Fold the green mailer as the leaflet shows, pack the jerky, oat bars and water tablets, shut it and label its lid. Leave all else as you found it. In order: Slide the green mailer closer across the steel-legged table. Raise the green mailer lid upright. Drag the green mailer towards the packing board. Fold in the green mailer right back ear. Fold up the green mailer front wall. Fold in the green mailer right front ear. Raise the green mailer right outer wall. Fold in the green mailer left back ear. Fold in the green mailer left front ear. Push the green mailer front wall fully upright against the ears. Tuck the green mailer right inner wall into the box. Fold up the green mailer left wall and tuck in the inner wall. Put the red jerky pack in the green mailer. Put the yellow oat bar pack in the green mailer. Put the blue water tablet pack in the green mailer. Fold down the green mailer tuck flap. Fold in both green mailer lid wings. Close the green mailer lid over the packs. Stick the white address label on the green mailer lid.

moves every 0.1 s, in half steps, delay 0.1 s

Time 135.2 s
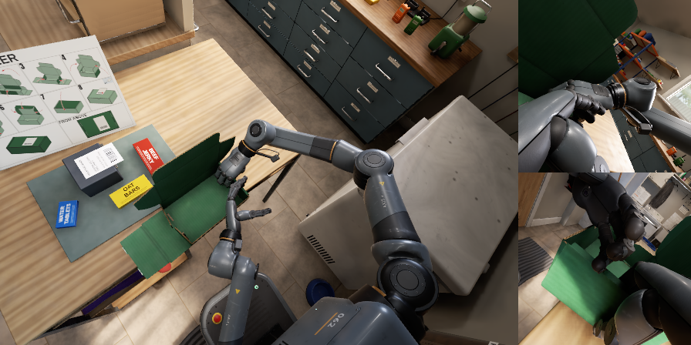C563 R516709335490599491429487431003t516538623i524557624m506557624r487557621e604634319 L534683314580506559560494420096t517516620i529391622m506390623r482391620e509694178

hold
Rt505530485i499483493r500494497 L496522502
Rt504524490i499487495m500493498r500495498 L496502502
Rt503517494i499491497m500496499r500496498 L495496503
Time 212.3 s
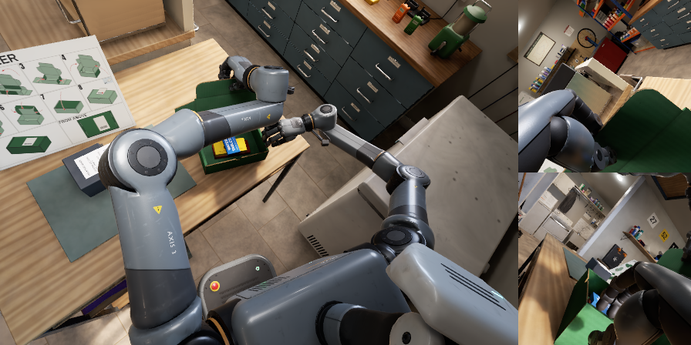C563 R552695369447584486420445476027t517525623i525568624m506569624r486568621e639645316 L509645389465591521532533411000t516462624i524449625m506447624r487445622e472592292

L503508484548500515500e494504500
L503510484546500514500e502508504
L503512484546502514500e509516508
L502514486546502514500e512524511
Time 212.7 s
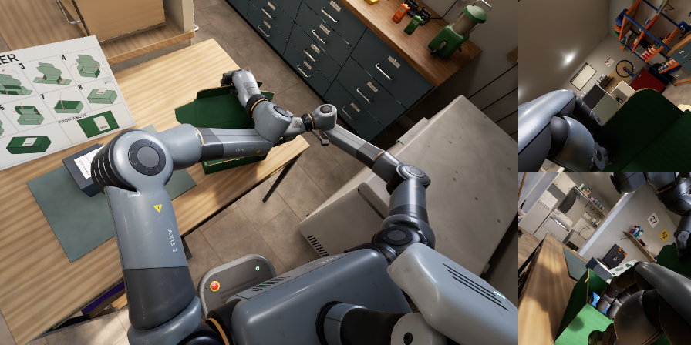C563 R551695369447584486420445476027t517525623i525568624m506569624r486568621e639645316 L511646385455571554524569431000t516462623i524449625m506447624r487445622e470594292

L502514486546502514500e514528512
L501516487546502514500e521536516
Rm500498501 L501518487546502514500e528538517
L499520489546504514500
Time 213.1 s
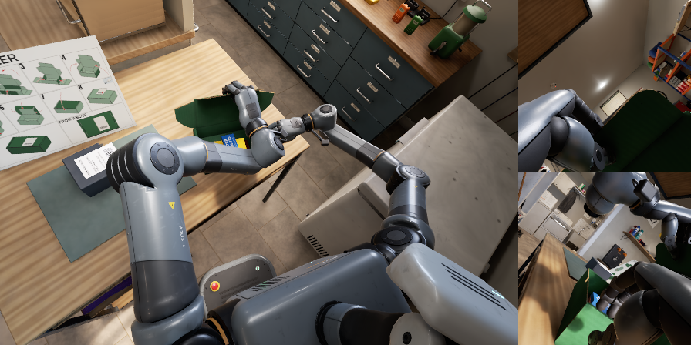C563 R551695369447584486420445476027t517525623i525568624m506569624r486568621e639645316 L512648382450544575515589457000t516462623i524449625m506447624r487445622e475601295

Rm500497501 L499522489551504515500
L499526489543506511500e515570510
L499532489529508507500t508462479m500508496r501508496e499564504
L499534492513508503500e493548499
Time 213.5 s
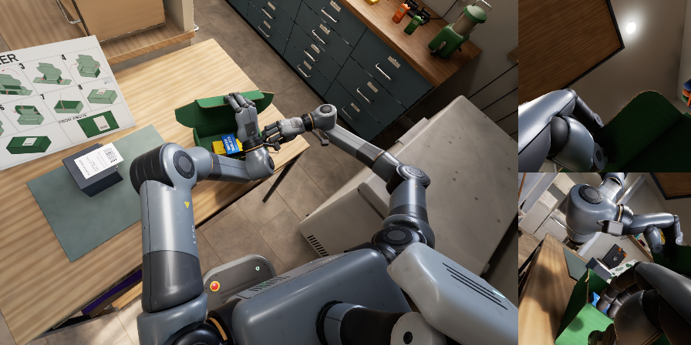C563 R551695369447584486420445476027t517525623i525568624m506569624r486568621e639645316 L513652378451517586506599484000t516461623i524448625m506447624r487446622e478614297

Rm500496501 L497534497500506500500e489534498
L496526502i498526487r500506497e486522495
L496518505497502497500e496510499
Le500502500
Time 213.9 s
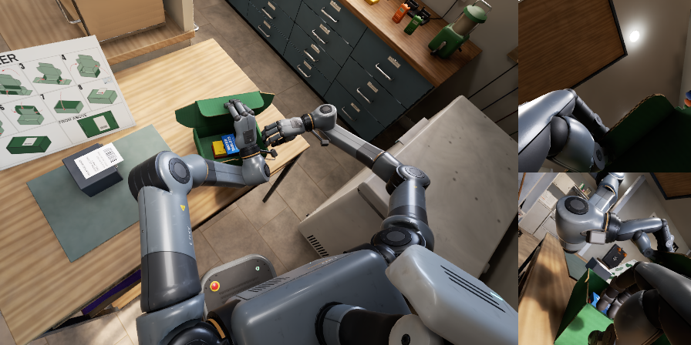C563 R551695369447584486420445476027t517525623i525568624m506569625r486568621e639646316 L513655377454516587505599485000t516461623i524448626m506447623r487448620e476618297

L496512507496500499500
hold
Lt507464481i498525487m500507497r500503499
L495514506496502499500t503482493i499513495m500503499r500501499
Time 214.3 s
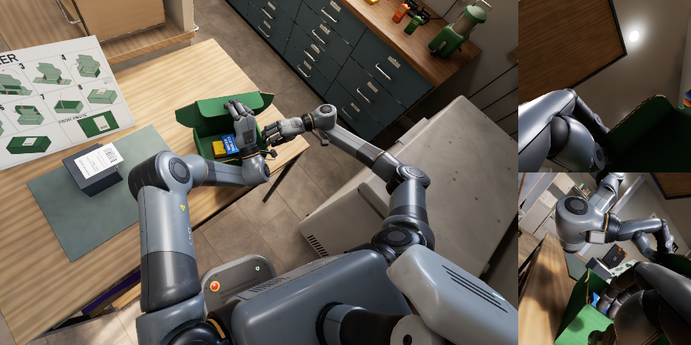C563 R551695369447584486420445476027t517525623i525568624m506568625r486568621e639645316 L513655377454516587506599485000t516461623i524448626m506447623r487448620e476618297

L495516506494504498500t500501500i500499500m500501500r500499500e489510498
Rm500496501 L496518505493508496500m500499500e478514494
L495522503493512496500m500501500e471512491
L494522500492514493500m500500499
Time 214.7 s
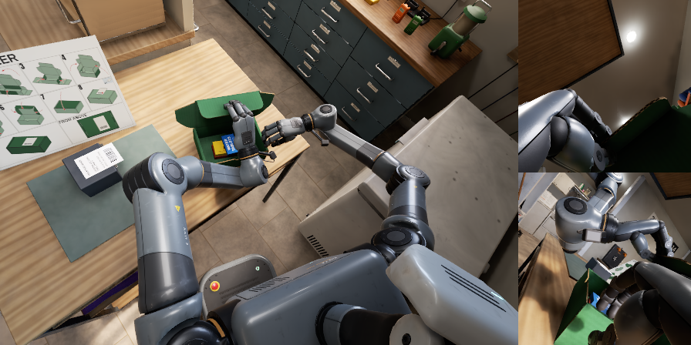C563 R551695369447584486420445476027t517525623i525568624m506568625r486568621e639646316 L513657377460519590506598482002t516463623i524443626m506445624r487446620e472619296

L496520502491514492500t500501500i500502499m500500499r500499500
L498530506487510494500t500506500i501495499m500495499r500495500e478514492
Rm500496501 L498544514481504494500t500512499i501488498m500489499r499490500e478534489
L497550521475500492500t501513499i501485497m500488499r499485500e482532490
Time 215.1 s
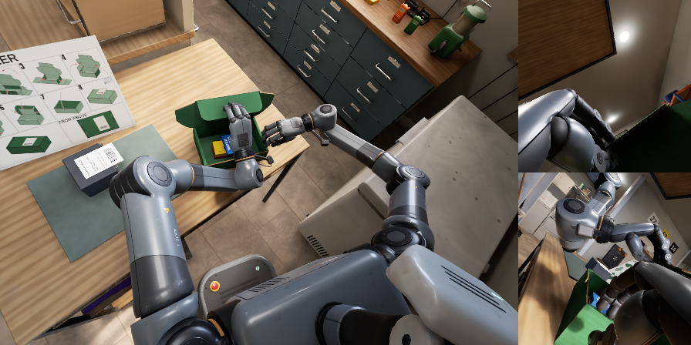C563 R551694369447584486420445476026t517525623i525568624m506568625r486568621e639645316 L513662377467528590509596474017t516469624i525436626m506435625r486440621e467622294

L492548527474500490500t500508500i501491496m500491499r499487500e491516495
L490540533478500492500t500501500m500497499r499491500
Rt500499500i500501500m500498500r500501500 L486532538t500497501i500502499m500503499r500501500
R504516498t500494500i501506500m500504500r499506500 L492524515494500498500t500497500i499505501m500506499r500504500
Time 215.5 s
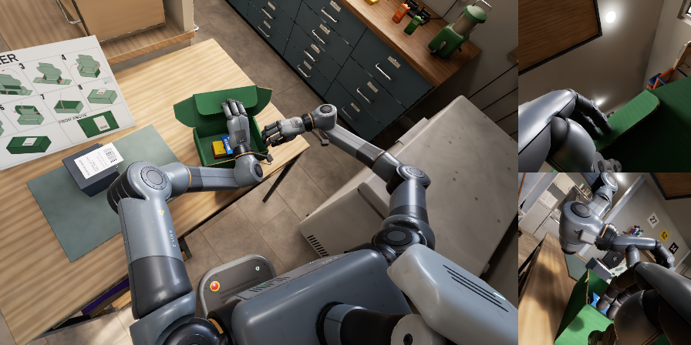C563 R551694369447584486420445476027t517525623i525568624m506568625r486568621e639645316 L512669382469540586514592462034t517476623i526427622m506422624r485428621e466625293

R515506498m500505500 L504518480i499505502m500508499r500505500
R523486498m500504500 L520506443t500499500i499505502m500508500e496498499
R528460501498500496500 L534494418t500503500i500503501m500502500r500498500e496494499
R522442506491508498500 L515488412495500496500t500507500i500497500m500496501r499494500e478490492
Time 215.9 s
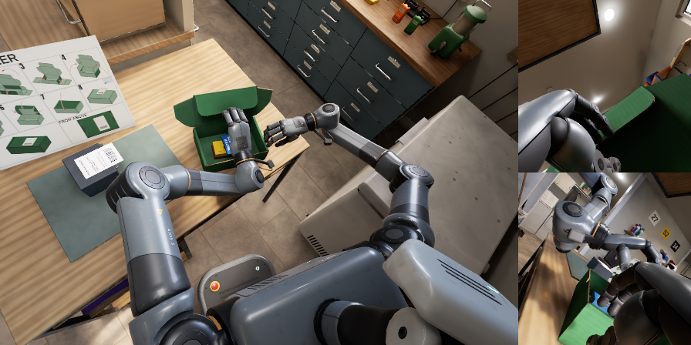C563 R556691369449585485419447477038t517520623i526574624m506574625r485574621e643642315 L516670371470542586514591461027t517474624i525431625m506430624r486432621e465625293

R508440507482520500500 L475490420492502491500m500496501
R498444509470532501500 L431488430484508478500t500504500i500495500
R492448509463542500500 L401486437476514466500m500499500e375442415
R492450509459546499500 L387484444472516457500e371424383
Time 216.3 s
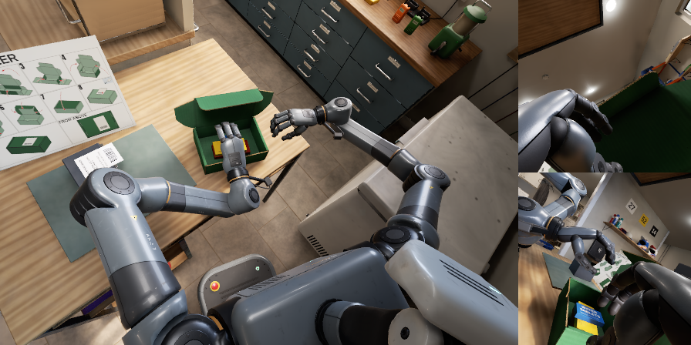C563 R556680371446582481416445501038t517519623i526574624m506574625r485574621e647637312 L508668357480552583523585452037t517480624i526427625m506426625r485426621e453621287

R493454508459546499500 L389486454471518451500e384424356
R494458510459546499500 L399490476471520448500e405448341
R494460513459546499500 L406494498468520448500e433480343
R502466528459546499500 L408490523470522450500e460492372
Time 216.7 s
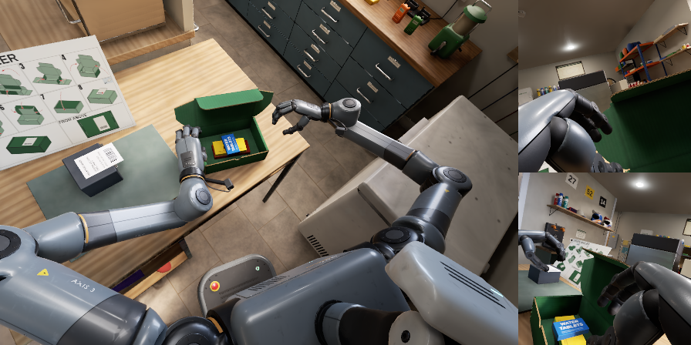C563 R554668373438575476427456552038t517519623i526574624m506574625r485574621e654627307 L484666349520572567543555428038t517481624i526426625m506426624r485426621e425606248

R516466554460546500500 L403476548470522450500e478498409
R527468579460546500500 L402468561468520451500e490508451
R532476594459546499500 L407468565470518452500e497514492
R508486594460546500500 L435480571476516458500
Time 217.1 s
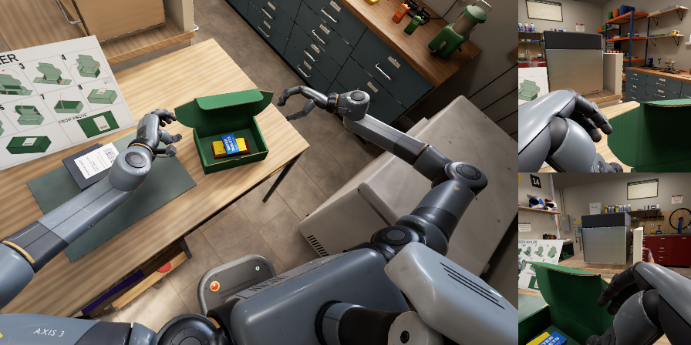C563 R558662386431569477447475581038t517519623i526574624m506574625r485574621e654621307 L467662358551572546545523414038t517481624i526426625m506426624r485426621e422606236

R471498588462544498500 L474494578484512467500
R463506563472532499500 L499504562489508480500
R481504528 L502504528
R497500500498504499500
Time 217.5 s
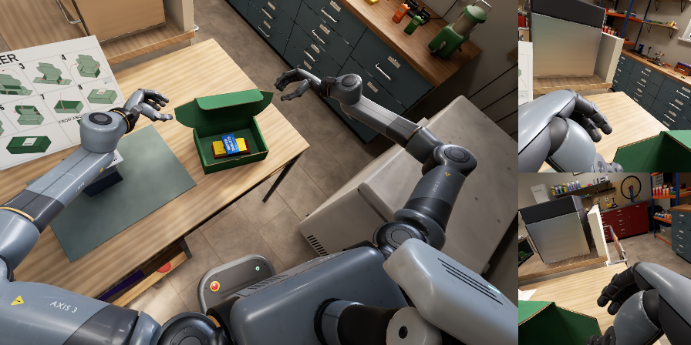C563 R554662403426564480472497596038t517519623i526574624m506574625r485574621e646617317 L462661372570564532540503408038t517481624i526426625m506426624r485426621e425607248

hold
hold
L500502503
R497504503
